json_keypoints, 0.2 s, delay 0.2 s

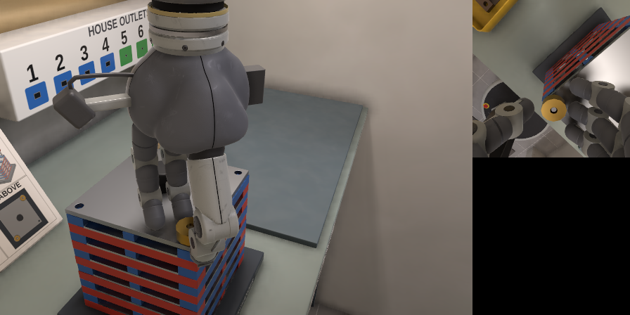R 476 291 200, 0 0 -100, 85 -53 0, 39, tips 0 -32 176, 30 29 178, 0 30 178, -30 29 178. Base. Camera 270 530 462, 47 -72 -51, -82 -57 4
{"arm": {"points": [476.2, 290.8, 319.6, 451.0, 306.7, 199.6, 501.4, 275.4, 199.5], "thumb": [0.0, -32.3, 175.9], "index": [30.3, 29.5, 177.8], "middle": [0.0, 30.2, 178.3], "ring": [-30.3, 29.1, 177.7]}, "base": [0.0, 0.0, 0.000]}

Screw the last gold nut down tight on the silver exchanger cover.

{"arm": {"points": [475.8, 289.1, 319.4, 447.3, 280.9, 199.4, 504.1, 297.5, 199.4], "thumb": [0.0, -32.0, 175.2], "index": [30.3, 29.9, 178.0], "middle": [0.0, 30.6, 177.6], "ring": [-30.3, 29.8, 177.7]}, "base": [0.1, 0.0, 0.000]}
